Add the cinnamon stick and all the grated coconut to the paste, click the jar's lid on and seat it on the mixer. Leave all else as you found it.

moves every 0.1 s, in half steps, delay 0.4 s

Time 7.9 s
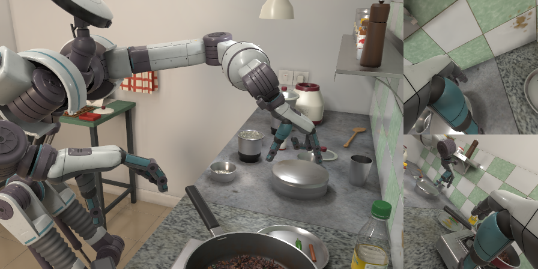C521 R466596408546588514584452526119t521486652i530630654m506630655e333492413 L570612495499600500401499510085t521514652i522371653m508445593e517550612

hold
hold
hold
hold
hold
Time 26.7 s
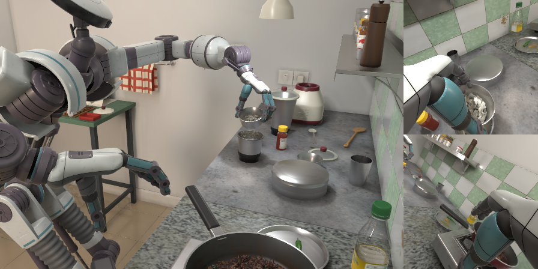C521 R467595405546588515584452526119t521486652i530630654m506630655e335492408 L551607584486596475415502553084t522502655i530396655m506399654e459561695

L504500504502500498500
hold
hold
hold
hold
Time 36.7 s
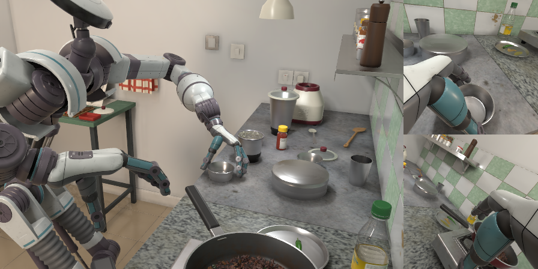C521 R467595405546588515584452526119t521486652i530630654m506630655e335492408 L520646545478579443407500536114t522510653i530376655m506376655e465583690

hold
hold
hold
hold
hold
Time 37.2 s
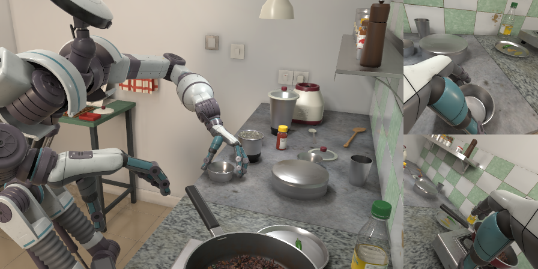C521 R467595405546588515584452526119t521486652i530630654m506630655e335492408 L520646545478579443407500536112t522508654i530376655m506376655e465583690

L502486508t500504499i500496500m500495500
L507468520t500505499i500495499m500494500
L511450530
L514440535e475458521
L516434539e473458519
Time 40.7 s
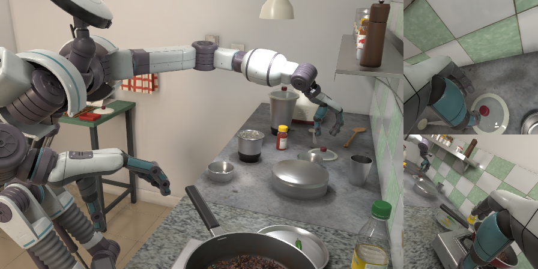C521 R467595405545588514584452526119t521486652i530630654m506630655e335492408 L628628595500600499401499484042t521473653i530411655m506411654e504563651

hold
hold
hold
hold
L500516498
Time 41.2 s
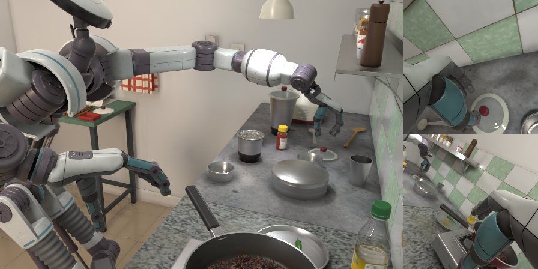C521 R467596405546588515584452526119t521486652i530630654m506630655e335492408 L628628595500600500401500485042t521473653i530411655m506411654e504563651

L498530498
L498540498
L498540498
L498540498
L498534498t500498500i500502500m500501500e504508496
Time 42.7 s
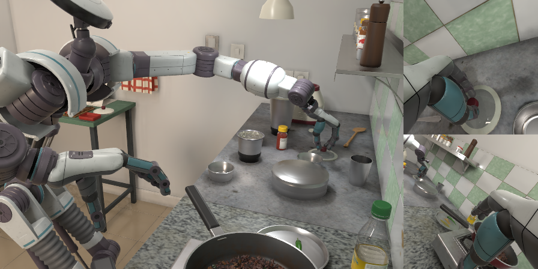C521 R467595405546588515584452526119t521486652i530630654m506630655e335492408 L628642594500600500401500484018t522462653i530423655m506423654e504569650

L488436507t502484495i500511497m500506498
L478418511t501488496i500508497m500505498e485458525
L466408512t498511504i500493503m500497502e476452535
L455404512t499506502i500497501m500498501e474454539
L438412511t499510503i500493502m500496502e466458546
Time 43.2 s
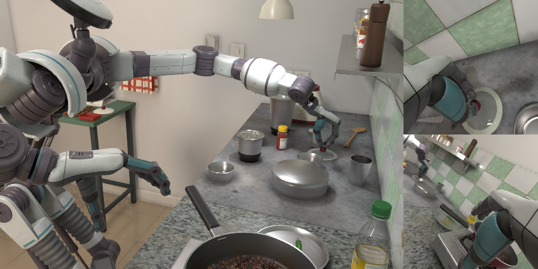C521 R467596405545588515584452526119t521486652i530630654m506630655e335492408 L627638594500600500401500485003t522452651i530431653m506426653e504567651

L426422507t500505502
L414436502i500497501
L404460494
L397474489e454482548
L393490483
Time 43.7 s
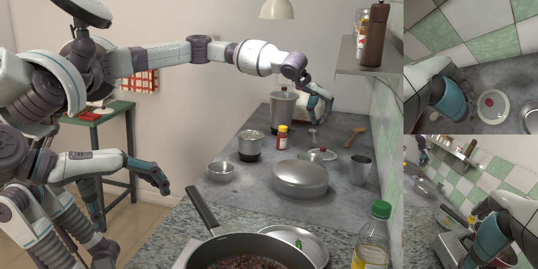C521 R467596405546588515584452526119t521486652i530630654m506630655e335492408 L617614597501600500401501485006t522455652i530429654m506427654e497556661

L393498479
L393510475
L395510473e469496527
L399510471
L403510470
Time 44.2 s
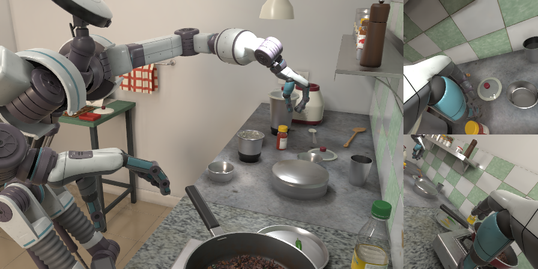C521 R467595405546588515584452526119t521486652i530630654m506630655e335492408 L590603595502600500401502485012t521459654i530426655m506426654e484551676

L419508472
L443506479
L467504487e498494500
L486502495
hold
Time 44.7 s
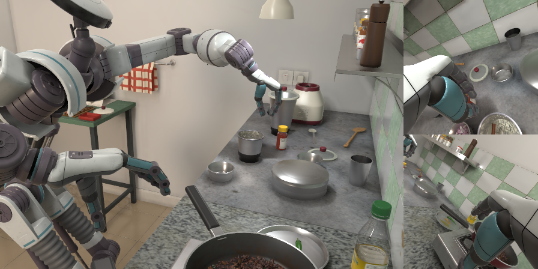C521 R467595405546588515584452526119t521486652i530630654m506630655e335492408 L562605588501600500401501485012t521459654i530426655m506426654e475552683

hold
hold
hold
hold
hold
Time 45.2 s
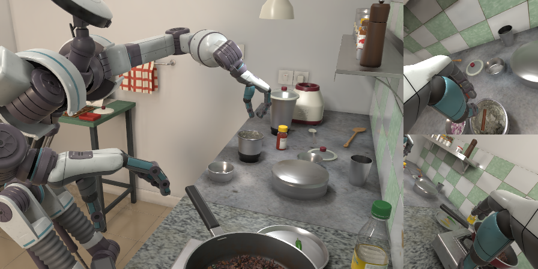C521 R467596405546588515584452526119t521486652i530630654m506630655e335492408 L554606585500600500401500485012t521459654i530426655m506426654e474552684

hold
hold
hold
hold
hold
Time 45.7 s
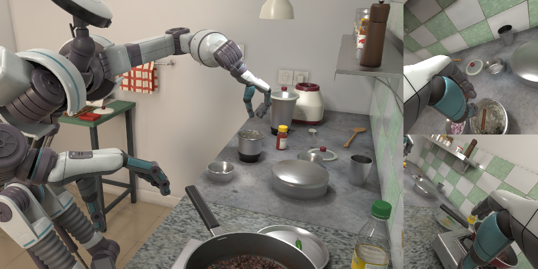C521 R467595405546588515584452526119t521486652i530630654m506630655e335492408 L554606585500600500401500485012t521459654i530426655m506426654e474552684

hold
hold
hold
hold
hold
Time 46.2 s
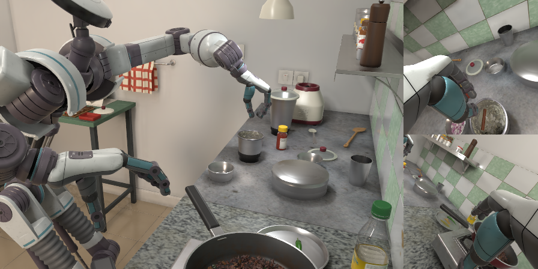C521 R467595405546588515584452526119t521486652i530630654m506630655e335492408 L554606585500600500401500485012t521459654i530426655m506426654e474552684

hold
hold
hold
hold
hold
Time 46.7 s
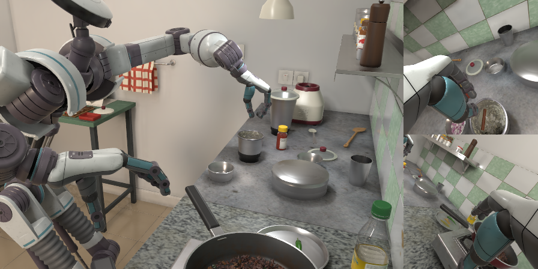C521 R467595405546588515584452526119t521486652i530630654m506630655e335492408 L554606585500600500401500485012t521459654i530426655m506426654e474552684

hold
hold
hold
hold
hold
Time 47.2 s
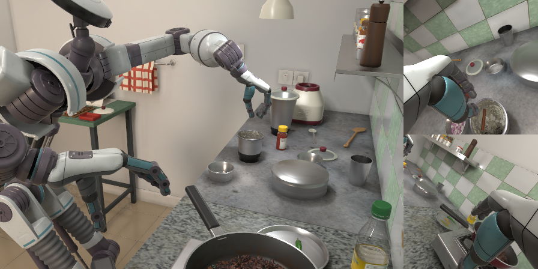C521 R467595405546588515584452526119t521486652i530630654m506630655e335492408 L554606585500600500401500485012t521459654i530426655m506426654e474552684

hold
hold
hold
hold
hold
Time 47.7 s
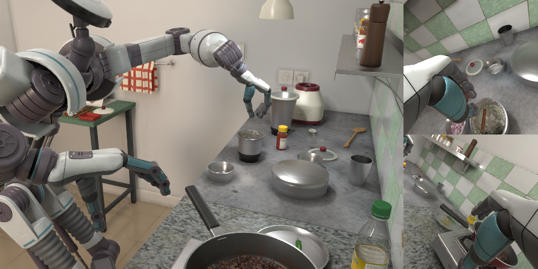C521 R467595405546588515584452526119t521486652i530630654m506630655e335492408 L554606585500600500401500485012t521459654i530426655m506426654e474552684

L518506501t500503500i500497500m500497500
L538512504t500506500i500494500m500493500
L564520509t500509500i500490500m500490500
L585526510t500511499i500489500m500489500e527508479
L597532512t500510499i500490500m500491500e533508472
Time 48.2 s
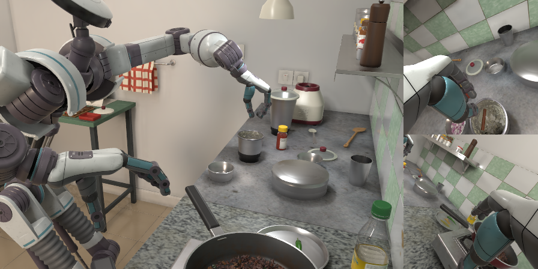C521 R467595405546588515584452526119t521486652i530630654m506630655e335492408 L554606585500600500401500485012t521459654i530426655m506426654e474552684

L603530513t500506500i500494500e536506466
L605528513e538510464
L603532511e540512460
L601536513
L605526513
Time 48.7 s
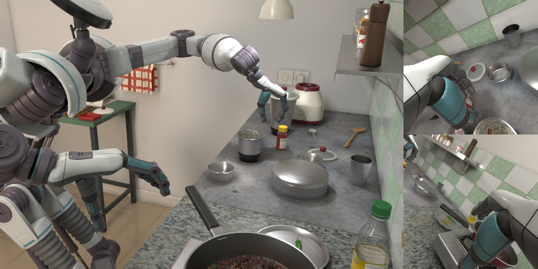C521 R467596405545588515584452526119t521486652i530630654m506630655e335492409 L572612587499600500401499485036t521470653i530413654m506413654e481554679

L603536513e544518450
L605530511e544514446
L599528511e541518444
L589526510e538520446
L566518507e528514457
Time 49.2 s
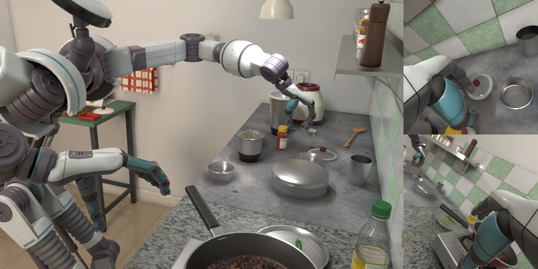C521 R467596405545588514584452526119t521486652i530630654m506630655e335492408 L600620591498600500401498485042t521473653i530411655m506411654e492557668

L540514506
L520502503
hold
hold
hold
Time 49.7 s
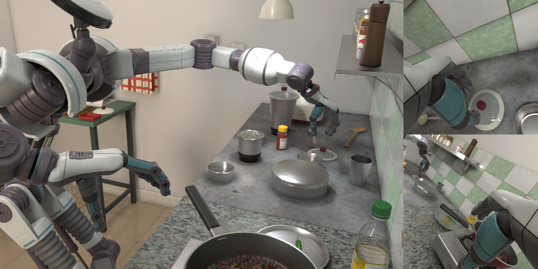C521 R467596405545588514584452526119t521486652i530630654m506630655e335492408 L625628594498600500401498485042t521473653i530411655m506411654e503562653

hold
hold
hold
L500514500
L500530500
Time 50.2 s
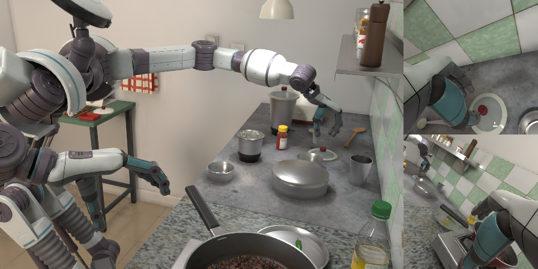C521 R467595405546588515584452526119t521486652i530630654m506630655e335492408 L627628594500600500401500485042t521473653i530411655m506411654e504562651

L500542500
L502542502
L502538500
L500532500t500496500i500501500m500501500
L498526500t500492500i500505500m500505500e502506498
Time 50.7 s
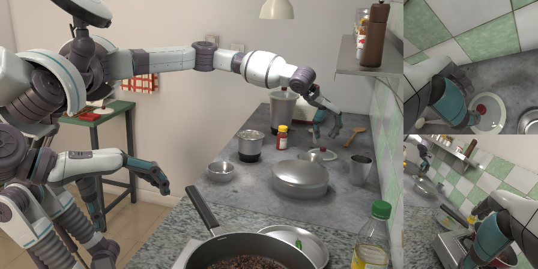C521 R467595405546588515584452526119t521486652i530630654m506630655e335492408 L627631594500600500401500485042t521473653i530411655m506411654e504564651

L498522500t500489500i500508500m500508500
L500514500t500489500i500511500m500510500
Lt500496500i500511500m500510500
Lt500496500i500505500m500505500
Lt500500499i500501500m500501500
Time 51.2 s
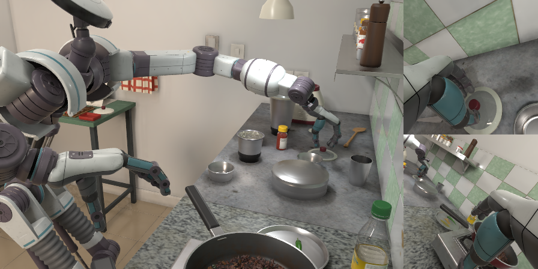C521 R467596405545588515584452526119t521486652i530630654m506630655e335492408 L627641594500600500401500484037t521470653i530412655m506412654e504568650

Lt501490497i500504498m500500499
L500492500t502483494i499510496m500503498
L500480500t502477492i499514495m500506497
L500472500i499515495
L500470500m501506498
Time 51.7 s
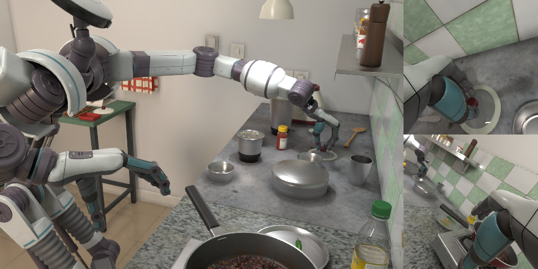C521 R467595405546588515584452526119t521486652i530630654m506630655e335492408 L627643594500600500401500484019t521462654i530422655m506423654e504569650

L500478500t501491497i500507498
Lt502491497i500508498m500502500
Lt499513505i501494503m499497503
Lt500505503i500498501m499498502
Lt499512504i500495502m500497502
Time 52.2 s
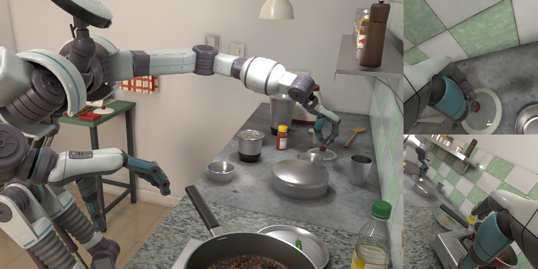C521 R467595405546588515584452526119t521486652i530630654m506630655e335492408 L627638594500600500401500485000t522445648i529431652m506428651e504567651

Lm500498501
hold
hold
hold
hold
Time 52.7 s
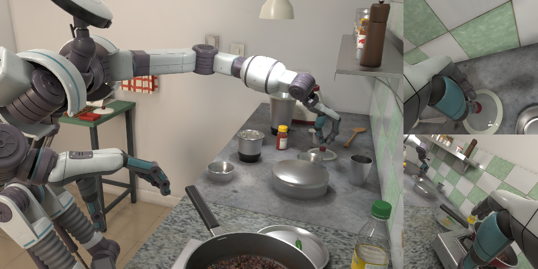C521 R467596405545588515584452526119t521486652i530630654m506630655e335492408 L627636594500600500401500485004t521452652i530428654m506427654e504567651

hold
hold
hold
hold
hold
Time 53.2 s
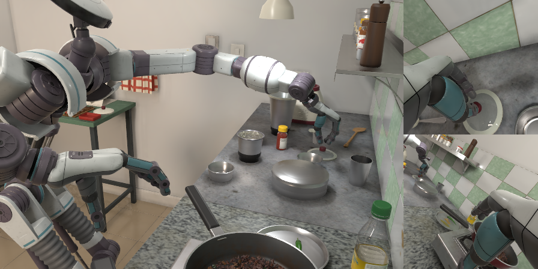C521 R467595405546588515584452526119t521486652i530630654m506630655e335492408 L627636594500600500401500485011t521458653i530426655m506426655e504567651

hold
hold
hold
hold
hold
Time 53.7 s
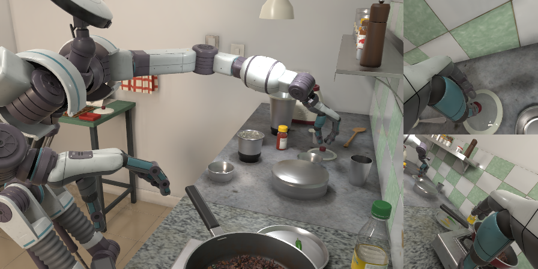C521 R467595405546588515584452526119t521486652i530630654m506630655e335492408 L627636594500600500401500485011t521458653i530426655m506426655e504567651

hold
hold
hold
hold
hold
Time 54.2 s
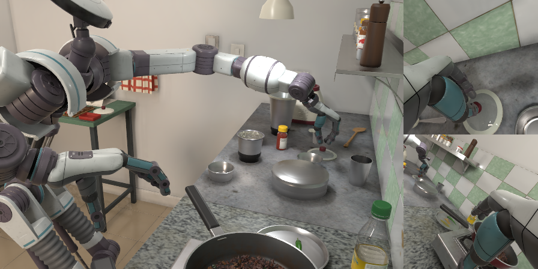C521 R467595405546588515584452526119t521486652i530630654m506630655e335492408 L627636594500600500401500485011t521458653i530426655m506426655e504567651

hold
hold
hold
hold
hold
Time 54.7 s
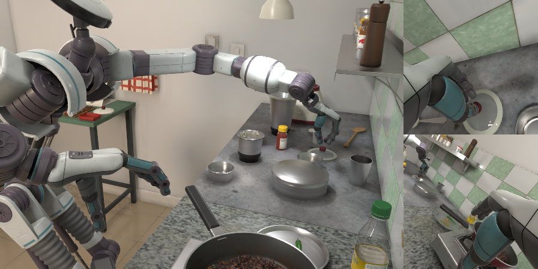C521 R467595405546588515584452526119t521486652i530630654m506630655e335492408 L627636594500600500401500485011t521458653i530426655m506426655e504567651

hold
hold
hold
hold
hold
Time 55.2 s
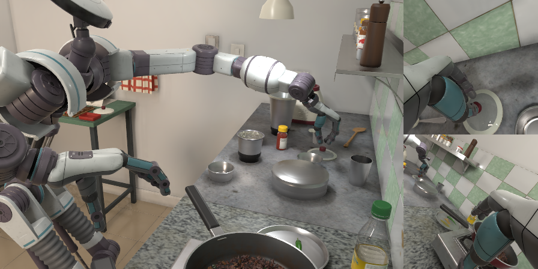C521 R467595405546588515584452526119t521486652i530630654m506630655e335492408 L627636594500600500401500485011t521458653i530426655m506426655e504567651

Lt500502500i500498500m500498500
Lt500506500i500495500m500495500
Lt500509500i500491500m500492500
Lt501511500i500489500m500490500
Lt501509500m500492500
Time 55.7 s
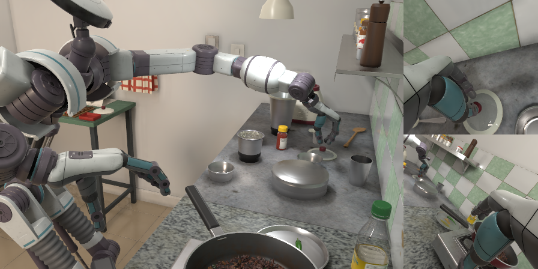C521 R467595405546588515584452526119t521486652i530630654m506630655e335492408 L627636594500600500401500485011t521458653i530426655m506426655e504567651

Li500495500m500495500
Lt500502500
hold
L500502500
L500510504
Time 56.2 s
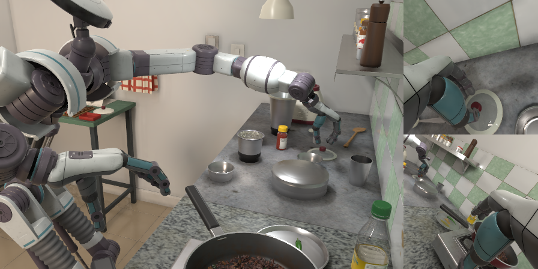C521 R467595405546588515584452526119t521486652i530630654m506630655e335492408 L627636594500600500401500485034t521469653i530415655m506415654e504567651

L500518506
L500524504
L500524502
L500522500
L498518500
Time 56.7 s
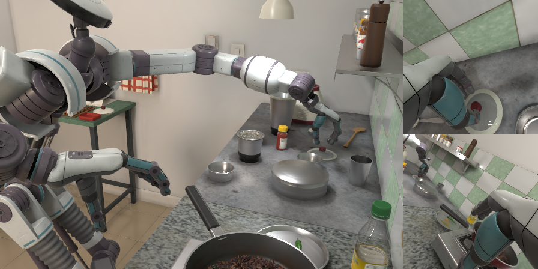C521 R467595405546588515584452526119t521486652i530630654m506630655e335492408 L627637594500600500401500485038t522471653i530413655m506413655e504567651

L498510498
L500504500
hold
L500500500t500498500i500502500m500502500
Lt500494500i500506500m500506500
